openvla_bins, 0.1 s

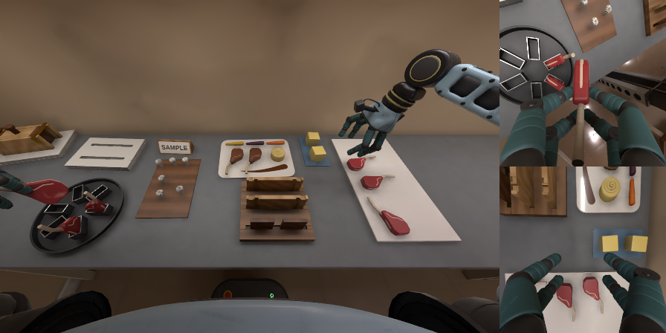R 315 -73 514, -26 57 78, -2 -81 58, 59, tips 18 -38 131, 19 37 131, -19 38 131, -19 -38 131. L -486 59 341, 35 66 66, 84 10 -54, 16, tips 19 14 130, 19 -18 131, -19 -5 130, -19 6 130. Base. Head 0 52. Camera 530, 0 -62 -79

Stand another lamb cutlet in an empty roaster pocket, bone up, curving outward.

142 127 135 126 135 122 135 128 128 128 128 128 128 128 128 128 128 128 128 108 133 128 128 128 132 3 128 128 128 128 128 128 128 128 128 128 128 128 128 128 128 128 128
